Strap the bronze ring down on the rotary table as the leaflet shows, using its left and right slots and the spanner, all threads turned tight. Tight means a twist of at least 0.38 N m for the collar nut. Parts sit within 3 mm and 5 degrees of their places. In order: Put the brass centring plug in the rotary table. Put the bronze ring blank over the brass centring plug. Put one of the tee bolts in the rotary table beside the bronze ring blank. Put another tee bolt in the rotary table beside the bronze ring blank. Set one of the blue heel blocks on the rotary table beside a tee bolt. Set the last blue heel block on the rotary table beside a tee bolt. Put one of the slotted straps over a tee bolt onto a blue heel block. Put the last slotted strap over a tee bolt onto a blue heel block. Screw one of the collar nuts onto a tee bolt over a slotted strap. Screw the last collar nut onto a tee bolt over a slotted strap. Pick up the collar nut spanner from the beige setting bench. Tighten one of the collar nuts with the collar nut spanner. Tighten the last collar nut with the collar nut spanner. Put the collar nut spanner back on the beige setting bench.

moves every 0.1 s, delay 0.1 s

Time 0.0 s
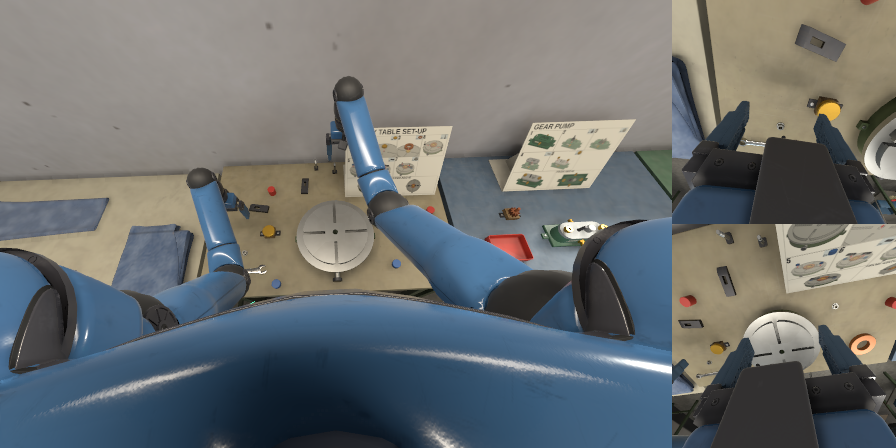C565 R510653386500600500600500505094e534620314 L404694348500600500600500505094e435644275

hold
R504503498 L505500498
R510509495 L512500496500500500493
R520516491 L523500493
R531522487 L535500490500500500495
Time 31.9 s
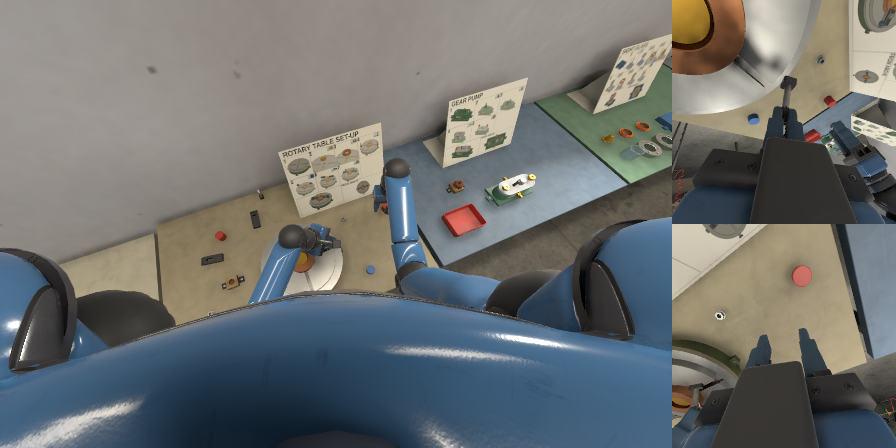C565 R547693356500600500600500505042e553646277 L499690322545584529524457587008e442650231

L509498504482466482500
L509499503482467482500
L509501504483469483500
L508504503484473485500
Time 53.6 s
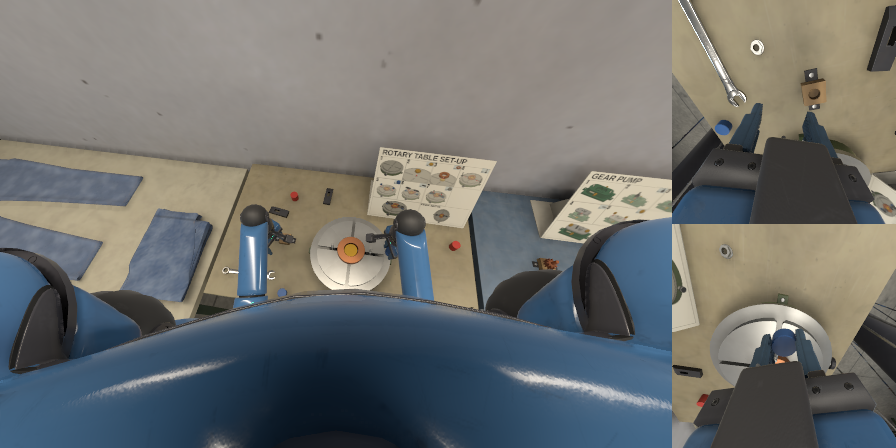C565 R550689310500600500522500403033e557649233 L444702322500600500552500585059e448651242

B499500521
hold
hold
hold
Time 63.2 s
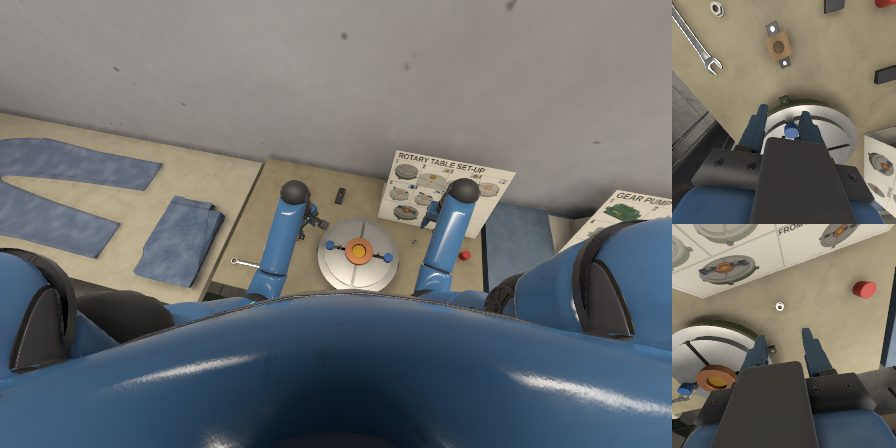C565 R585684334501600499594499465050e560650262 L472686333502600500573499568046e452649259

R449497541501499501500 L447497523501512501500
R448497541500498501504 L453498520501511501500
R448498540 L461499516500509501500
R447499539501499500505 L470500513500507501500
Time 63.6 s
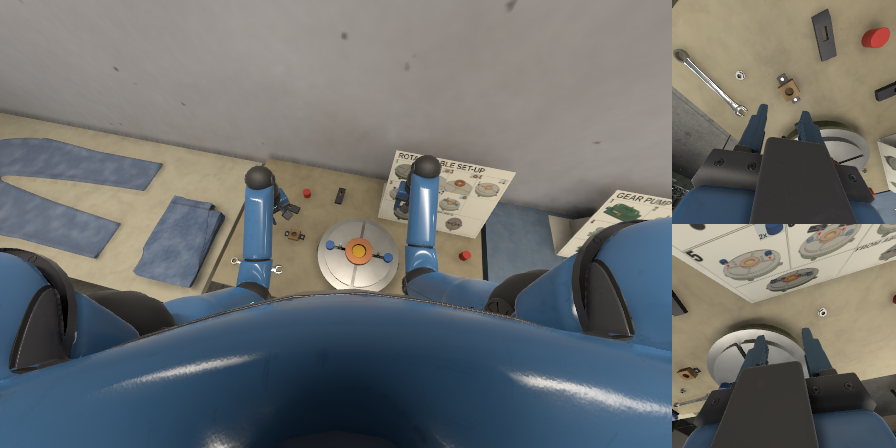C565 R562683352501600499594499467050e557647276 L449684343502600500584499554046e448648266

R446499538501498501500 L479500509501505501500
R446498537 L487500505501503501500
R446498535501499501500 L494500502500501501500
R446499533501499500500
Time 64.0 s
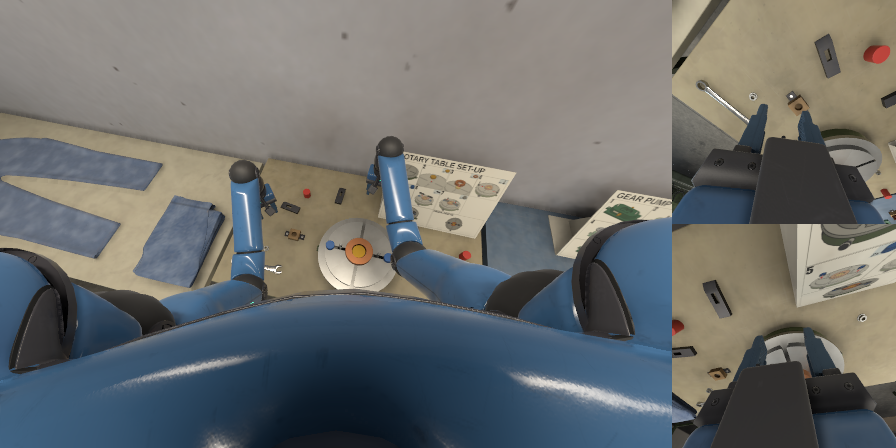C565 R539683369500600499595499469055e550640291 L439684347501600500589499546046e446647270

R450499530500499500500
R456499527500499501503
R464499521501499501500
R472499516
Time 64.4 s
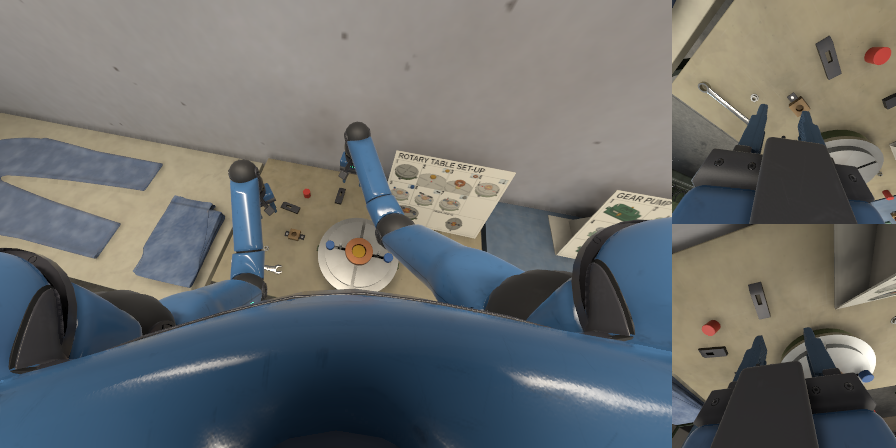C565 R517683382501600499596499471055e539629306 L439684347500600500589500546046e446647270

R481499511501499501500
R488499506
R494500502
hold
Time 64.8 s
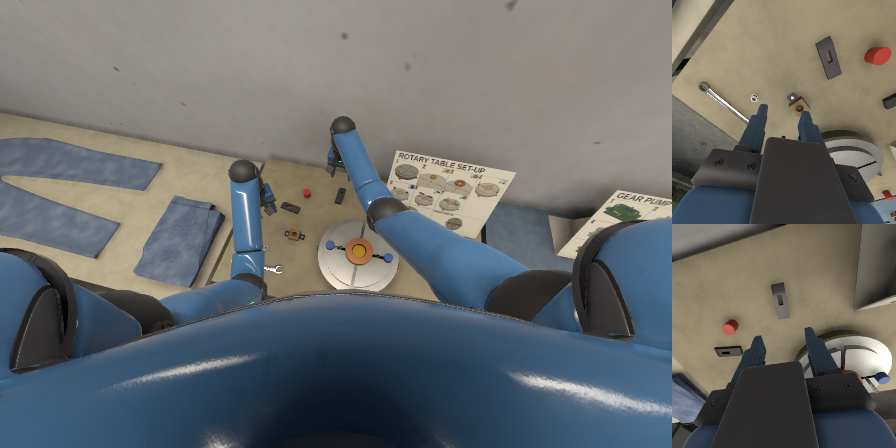C565 R508683387500600500596500472058e534622312 L439684347500600500589500547046e446647270

R500500500500500500500
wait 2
L500500500
R501503500e500504500 L500503500e500504500
R501510500e500511500 L500510500e500511500
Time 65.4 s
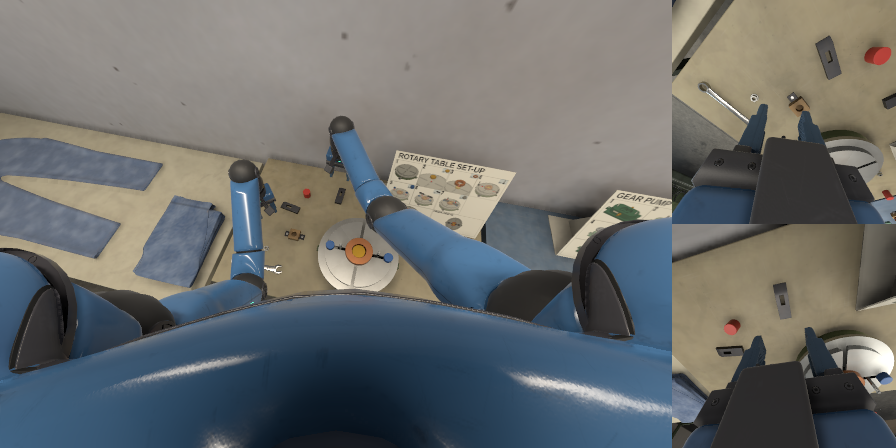C565 R507683387500600500596500472058e533621312 L439684347500600500589500547046e445647270

R500517500e500518500 L500517500e500518500
R500523500e500521500 L500523500e500521499
R500527500e500521500 L500527500e500521498
R500524500e500520500 L500524500e500520499
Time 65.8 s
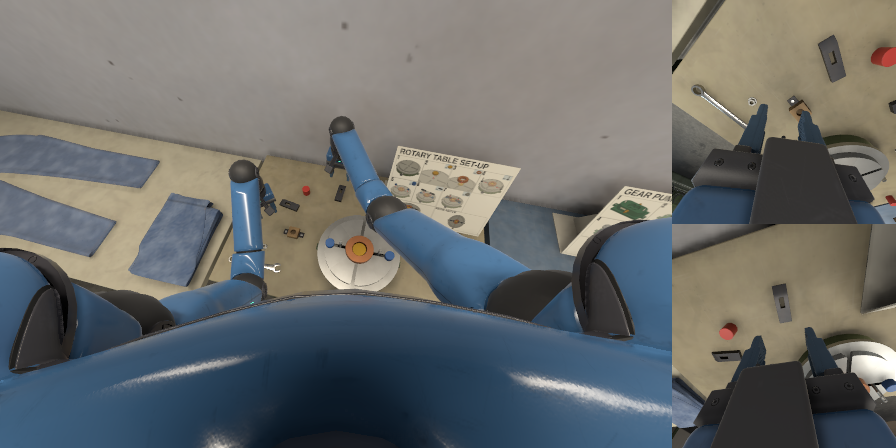C565 R507683387500600500596500472058e533621312 L439685347500600500589500547046e445647270

R500519500e500520500 L500520499e500520500
R500518500e500520500 L500518499e500520500
R500520500e500520500 L500519499e500520500
R500520500e500520500 L500520500e500520500
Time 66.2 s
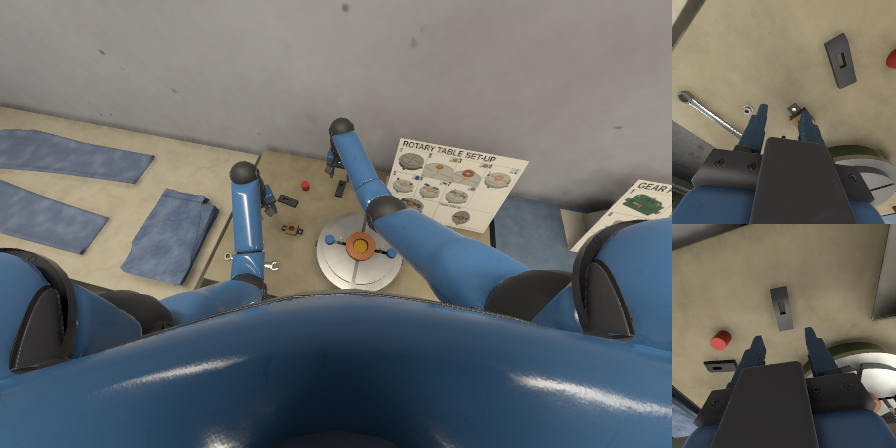C565 R507684387500600500596500472058e533621312 L439686347500600500589500547046e446647270

R500519500e500520500 L500520500e500520500
R500519500e500520500 L500519500e500520500
R500518499e500521500 L500517500e500520501
R500513499e500521499 L500513500e500520502
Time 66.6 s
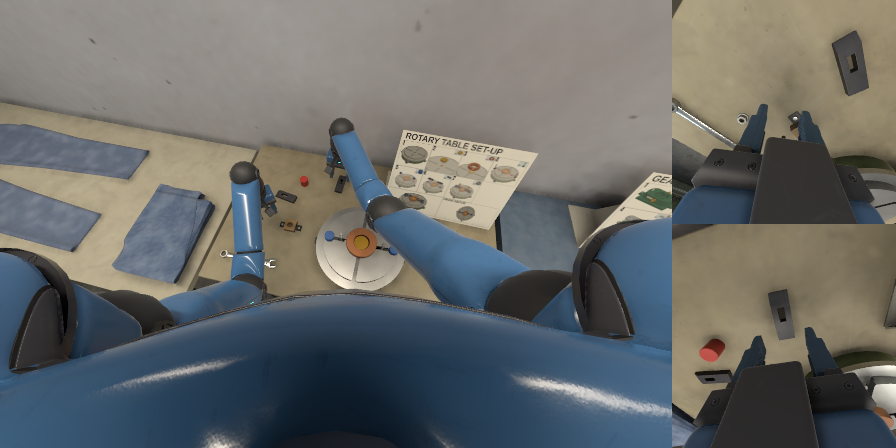C565 R507684387500600500596500472058e533622312 L439686347500600500589500547046e445648270

Re500512500 Le500511502
R500501500
R500500500
L500501499
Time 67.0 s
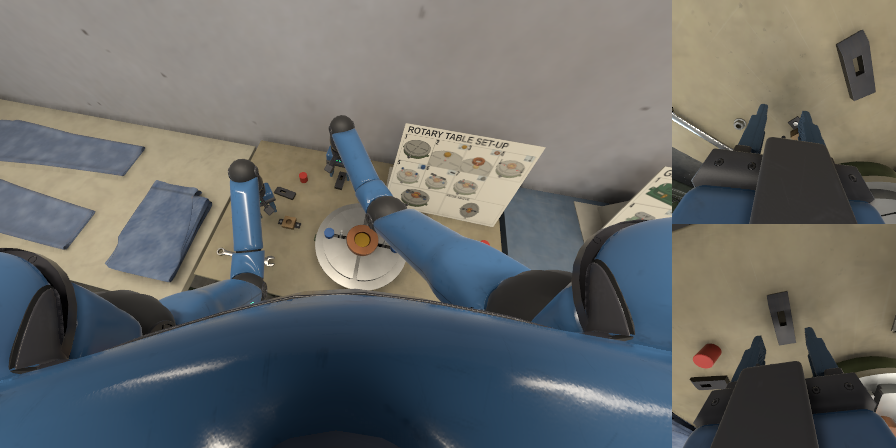C565 R507682387500600500596500472058e533621312 L439684347500600500589500547046e445647270

hold
hold
R500506500
R500514499500500500492
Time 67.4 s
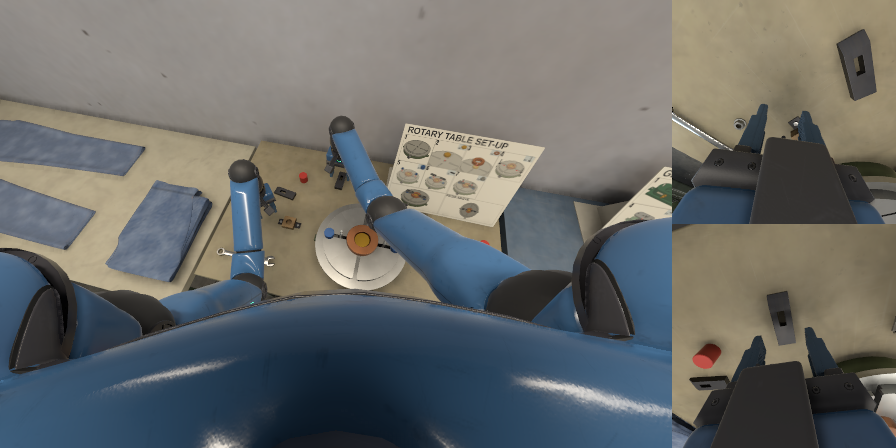C565 R507683387500600500596500472058e533621312 L439684347500600500589500547046e445647270

R500519499
R500522500500500500488
R500518500
R500512500
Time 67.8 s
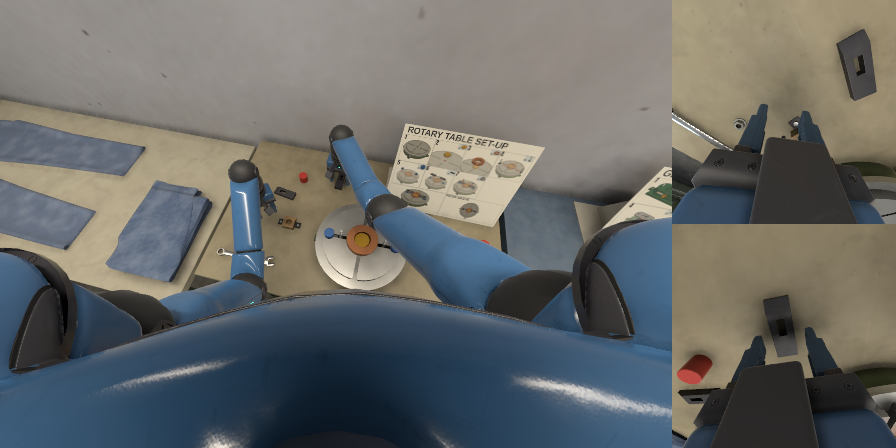C565 R507692387500600499596500472051e533620313 L439684347500600500589500547046e445647270

R500506500
hold
hold
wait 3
R500500500500500500460
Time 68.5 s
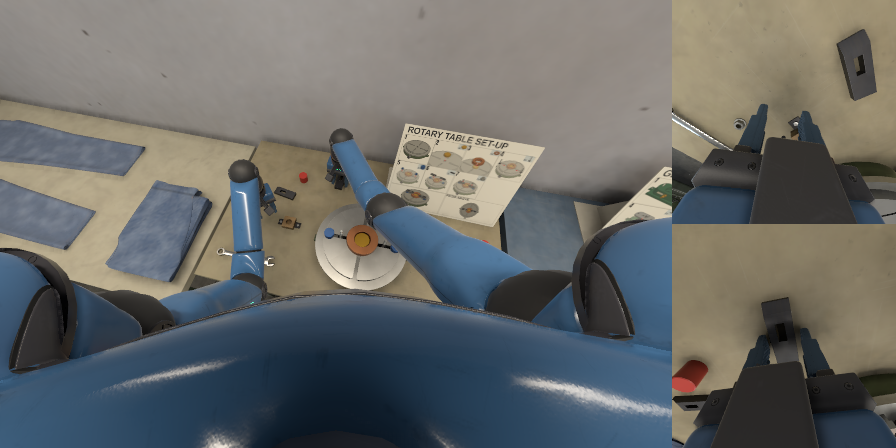C565 R507694387500600500596500472046e533620313 L439684347500600500589500547046e445647270

R500500500500500500460
R500499500500500500460
R500499500500500500464
hold
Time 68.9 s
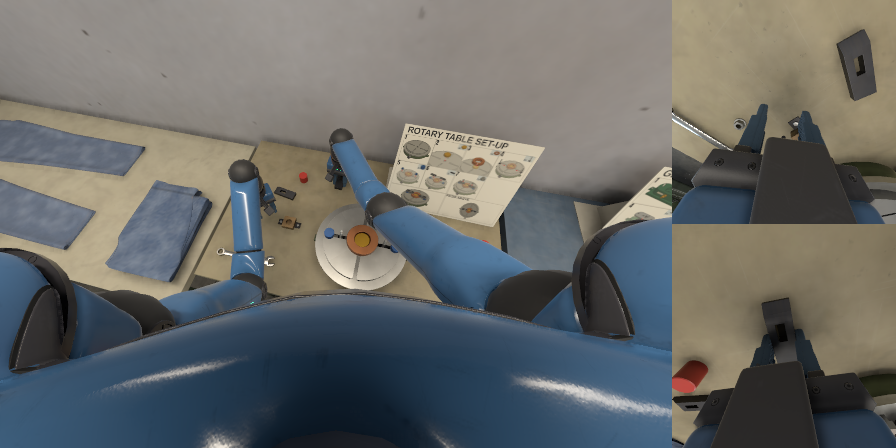C565 R507694387500600500596500472032e533620313 L439684347500600500589500547046e445647270

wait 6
R500499499
hold
hold
R500498499
R500495499 L500497499
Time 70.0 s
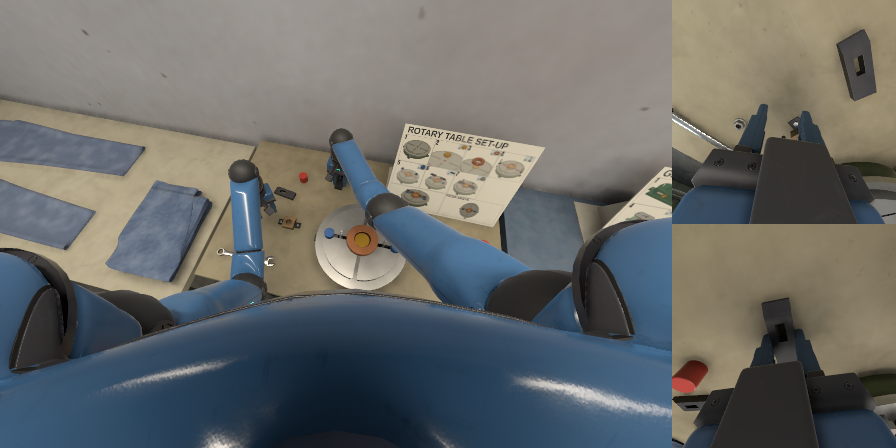C565 R507694387500600500596500472032e533620313 L439684347500600500589500547046e445647270

R500489500e500491500 L500490499e500491500
R500482500e500481500 L500482500e500482500
R500475500e500478500 L500477500e500478501
R500472499e500481498 L501475499e500479501
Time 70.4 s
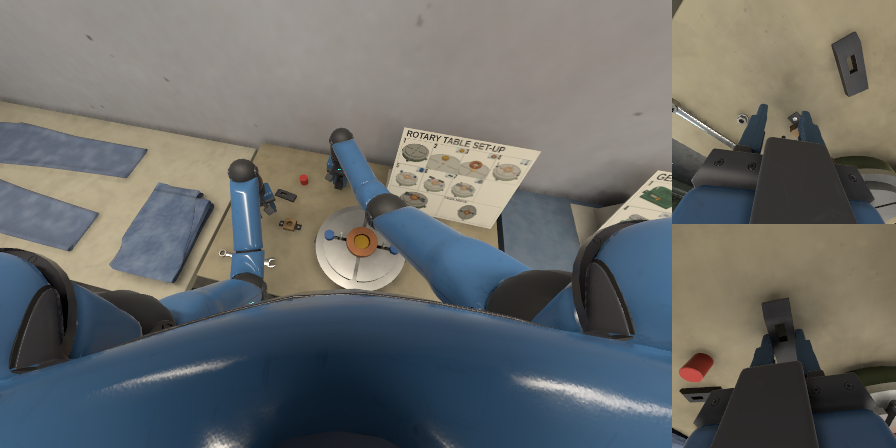C565 R507694387500600500596500472032e533621313 L439684347500600500589500547046e445648270

R500474500e500481499 L500475499e500479501
R500478500e500480500 L500478499e500480500
R500480500e500480500 L500481500e500480500
R500479500e500480499 L500481500e500480500
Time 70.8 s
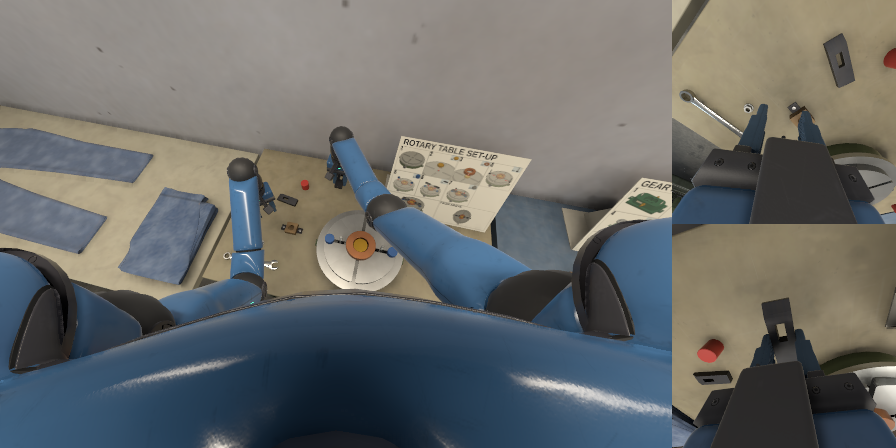C565 R507692387500600500596500472032e533622313 L439682347500600500589500547046e445648271

R500479500e500480500 L500480500e500480500
R500479499e500481500 L500480499e500480500
R500480499e500481499 L500481499e500480500
R500484500e500479500 L500485499e500480499
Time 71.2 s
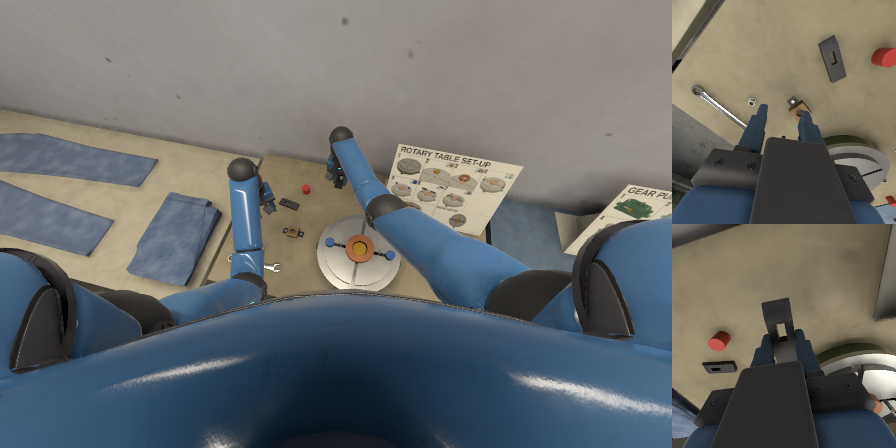C565 R507692387500600500596500472032e533622313 L439682347500600500589500547046e445648271

R500491500e499484501 L500492499e500486498
R500496500
hold
hold
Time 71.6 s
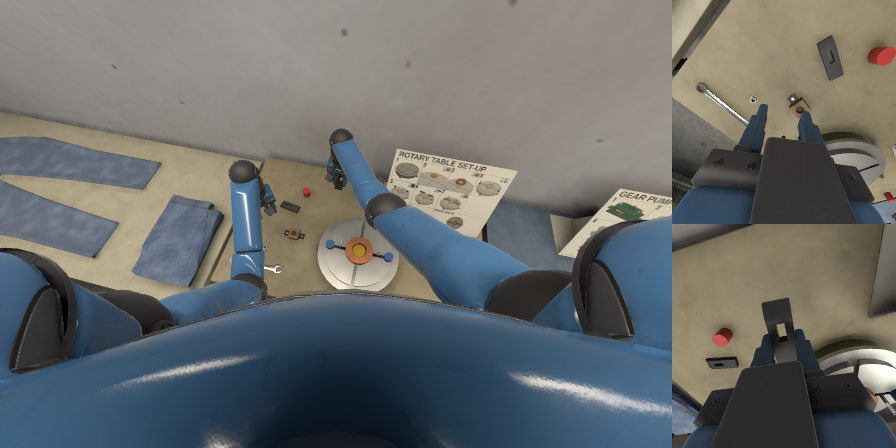C565 R507694387500600500596500472032e533620313 L439684347500600500589500547046e445647270

hold
R500497499501499500500 L501499501
R502492495501495500500 L505499507500497500500
R506487488500490500500 L509499515500492500504
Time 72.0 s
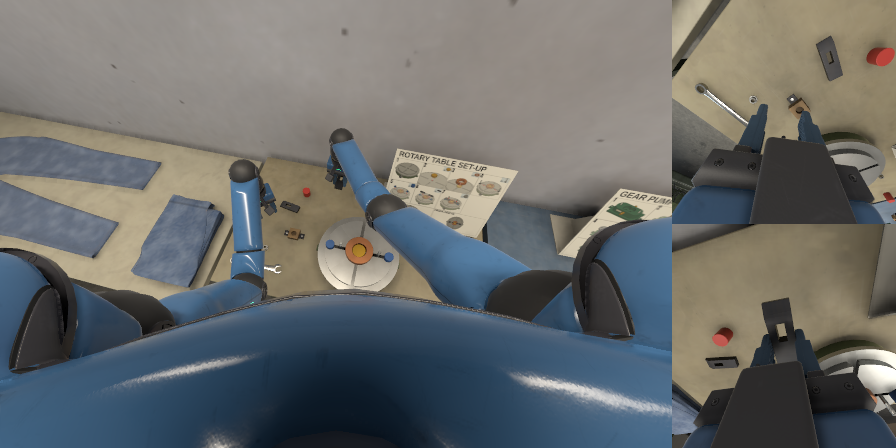C565 R507693387500600500596500473032e533621312 L439684348500600500588500547046e446647270

R513486476500484500500 L515502527500486500500
R519487464500478500500 L521507536500482500507
R525490453499472500500 L524515539500479500500
R528493447499468499500 L523524538500477500503
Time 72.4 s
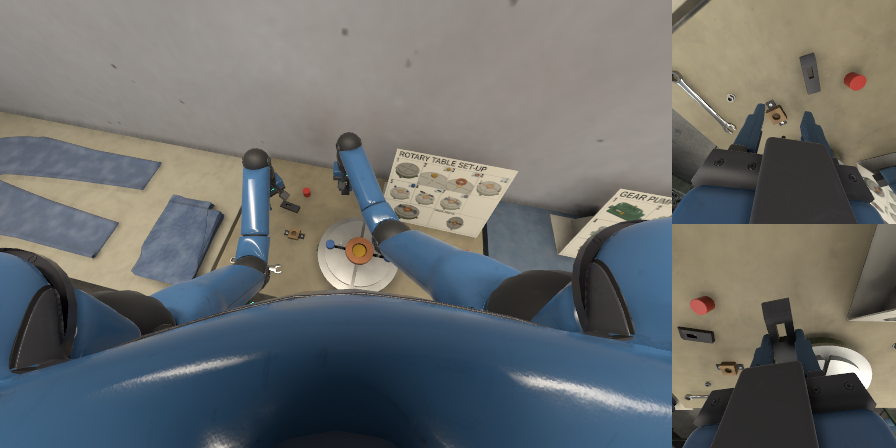C565 R513687374500600501600500501032e538632301 L447687361500600500575500566053e447643280

R529495444500467499500 L517532529501478500500
R529496443499467500500 L511537519501480500500
R529498442499467500500 L505535510501483500500
R528500443500467499500 L502529504501487500500
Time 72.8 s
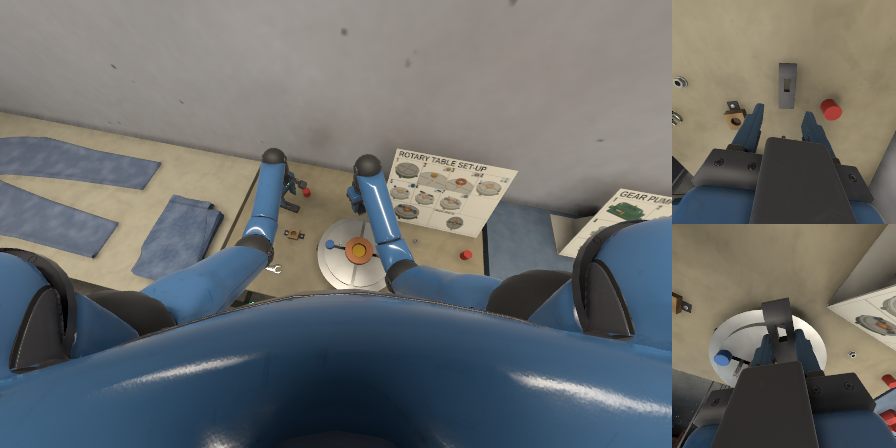C565 R526685350499600501587500550032e547645278 L453702372500600499550501586056e450636292

R529501444500467499500 L501521501501491500500
R528501446499468499500 L500513500501494500503
R525503451499471500500 L500506500501497500500
R522504458499475500500
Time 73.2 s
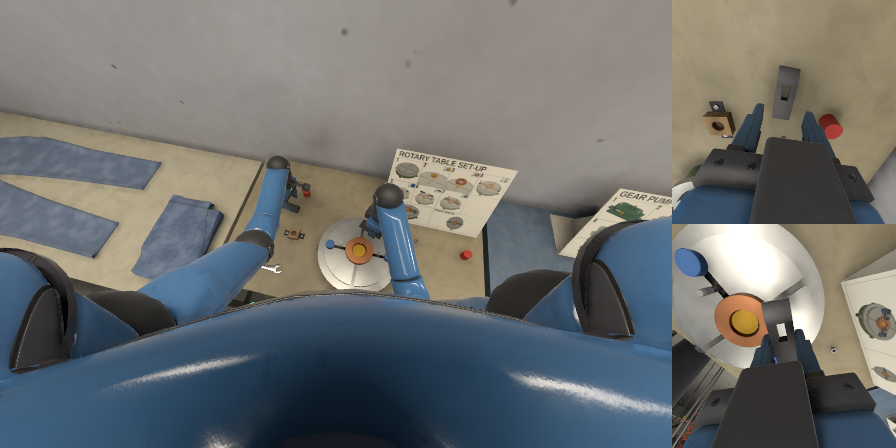C565 R538686326500600501553500585032e554650254 L453710373500600499539501592056e450635295

R518504466500480499500
R514505473500484499500
R509506482500489500500
R504505490500493500500
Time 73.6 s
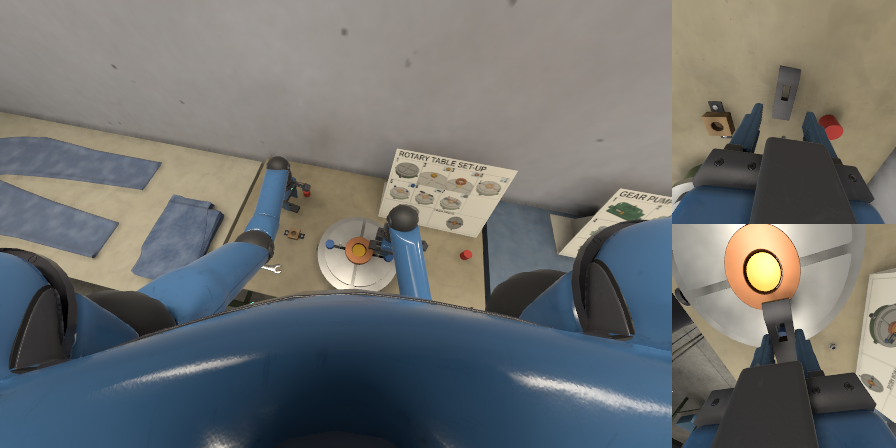C565 R546688312500600500527500596032e557650237 L454710373500600500539500592059e450635295

R502502496
R501500499
hold
hold
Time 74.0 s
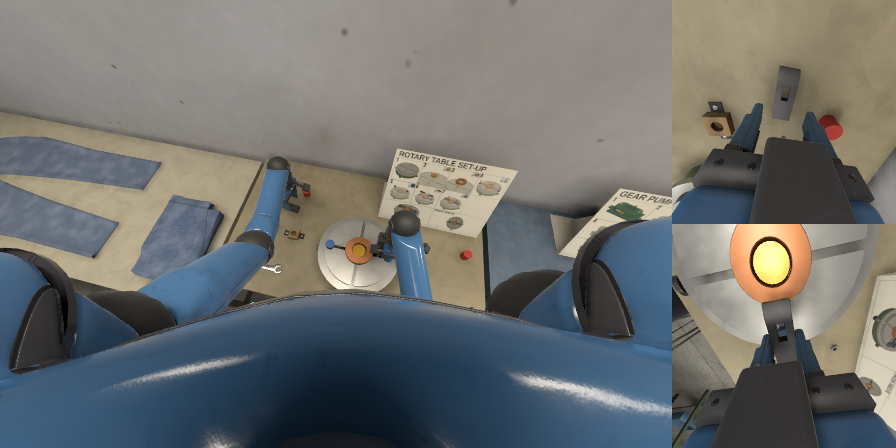C565 R546690311500600500523500597032e558649233 L454710373500600500539500592059e450635295

R499503500
R499506500 L500500499
R500506500 L499507500
R500506500 L499515500500500500491
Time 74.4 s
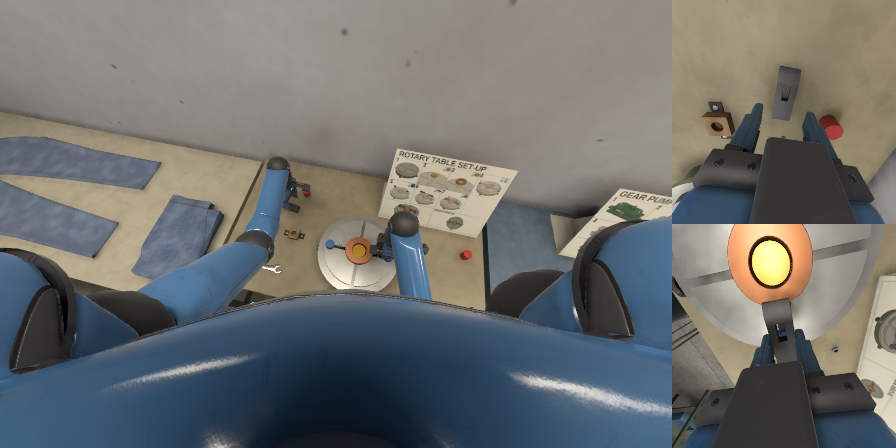C565 R546692311500600500523500597032e558649233 L454711373500600500539500592059e450635295

R500510500 L499520499
R500513500 L499521499500500500487
R500512500 L499516500
R500510499 L500511500
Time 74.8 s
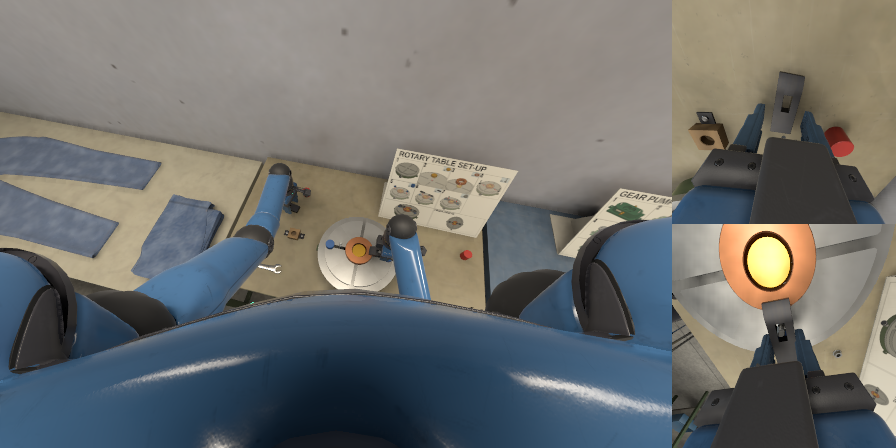C565 R546697311500600500523500597032e558649232 L453719373500600500539500592047e450633298

R500505499
hold
L500499500
hold
R500499500
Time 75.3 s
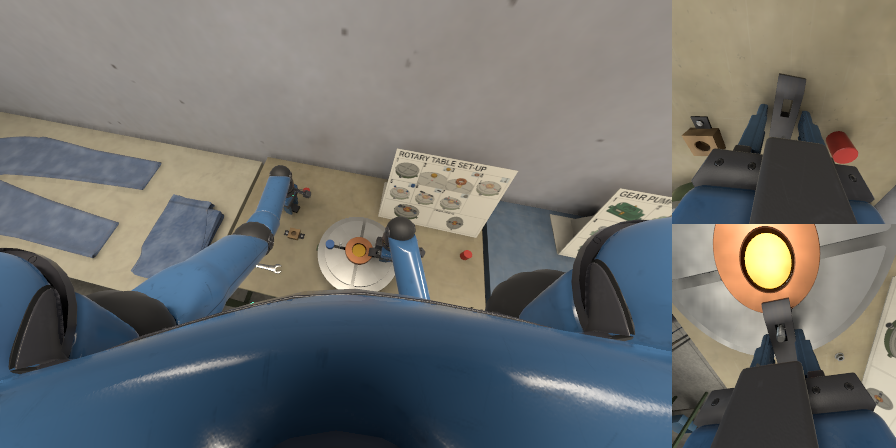C565 R546699311500600500523500597032e558649232 L453721373500600500539500592046e450632299

hold
hold
R500500500499500500513 L500500500500500500460
L500500500500500500460
L500500500500500500460
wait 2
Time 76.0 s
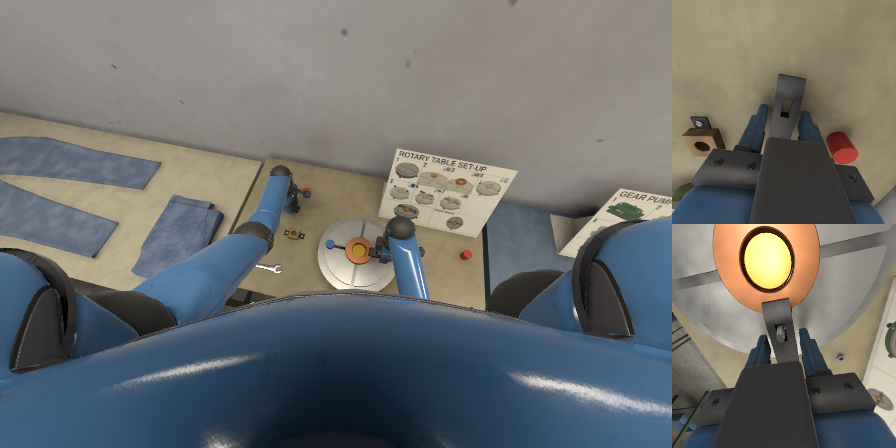C565 R546699311500600499523500597045e558649233 L453722373500600500539500592046e450632300

hold
L500499500500500500468
hold
hold
hold
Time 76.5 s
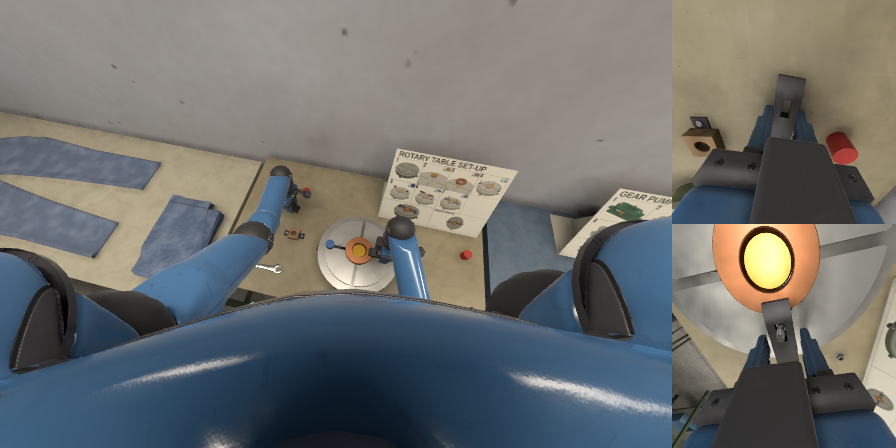C565 R546699311500600499523501597045e558649232 L453722373500600500539500592032e450631300

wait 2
R500491500 L500491499500505500500
R501483499 L501481499500513499500
R504483498500499500500 L503470497500525500500
R511487496500497500500 L506461493500536500500
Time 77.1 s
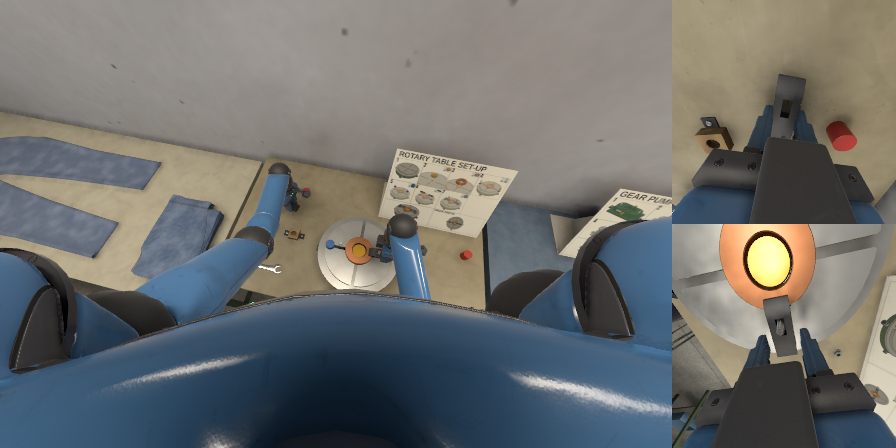C565 R547695310500600500523500597045e558649232 L453716373501600500552500585032e450633297

R526493494500494500500 L513457486500544500500
R540499495500492500500 L520457479500550500500
R551502504500490500500 L526463472500552500500
R557505514500487500500 L530471467499552500500
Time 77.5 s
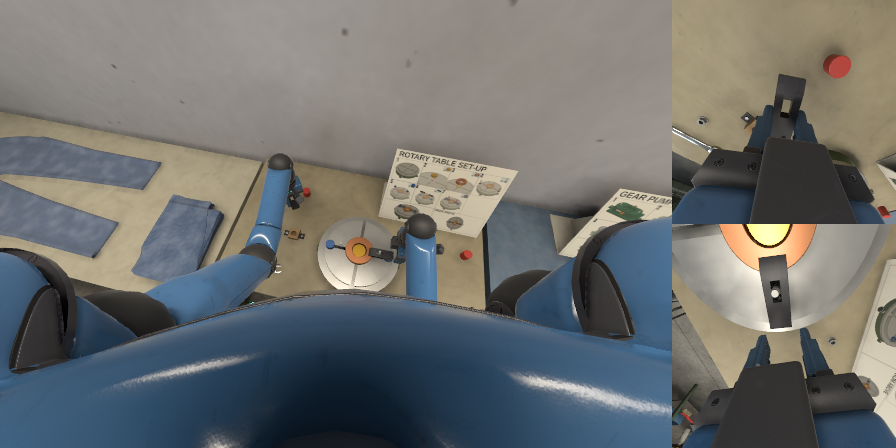C565 R560693309499600499513501599045e555649231 L460698366501600501595499532032e452639287

R554510527500486499500 L534479464499552501500
R546514538500487499500 L536484463500552500500
R533520541500488499500 L536489462499552500500
R522524537501490499500 L536492461499552500500
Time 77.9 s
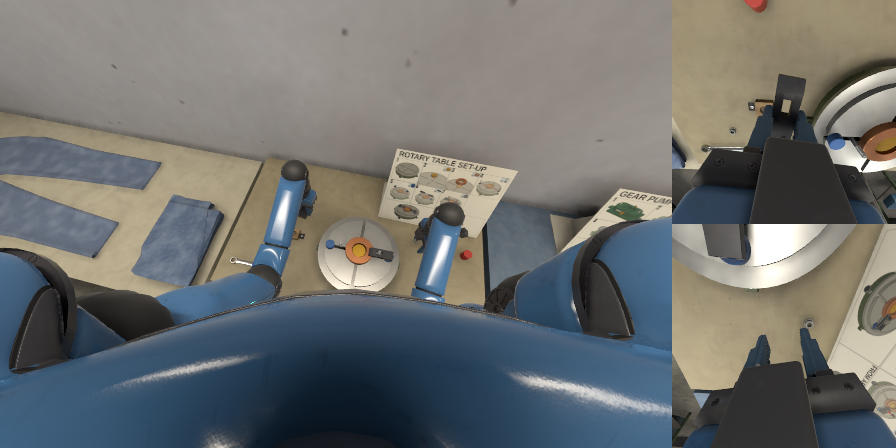C565 R582698322499600499493501600045e554651246 L475689350500600501589500455032e455645275

R512525527501492499500 L537494461500551500500
R505524517501493499500 L536496461500550500500
R501519508501495499500 L533499463500547500500
R500512503500497499500 L529501467500542500500
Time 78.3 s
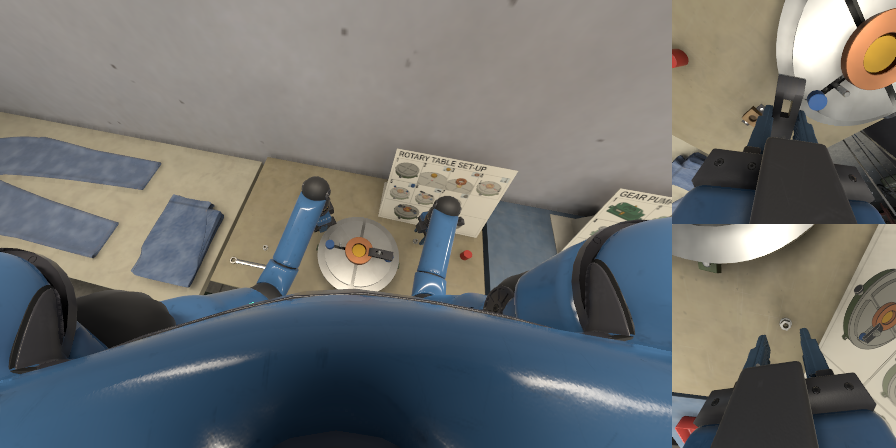C565 R586708332499600499482501598045e558650257 L489687335500600500541500409032e457648264

R500506501 L524502474499534500500
L519503481499527500500
L513504487500519499500
L507504492500511499500
